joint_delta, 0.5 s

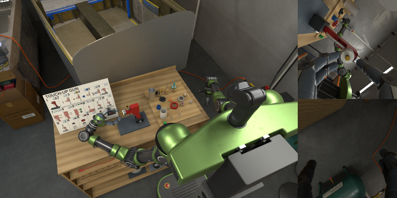R joints 22 38 44 -1 -103 2, 634 -446 704, 28 -15 -95, 88 -37 31, 126, tips 0 -75 146, 12 74 147, -12 74 147. L joints 44 26 72 125 -101 149, 514 375 1048, -1 -100 0, 57 0 82, 36, tips 0 27 146, 12 -26 147, -12 -26 147. Torso joints 557. Base. Camera -181 422 2066, 57 -22 -79, -37 -93 -1

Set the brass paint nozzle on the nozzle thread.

L513528477490480478491t500495500i500505500m500505500 B500500500
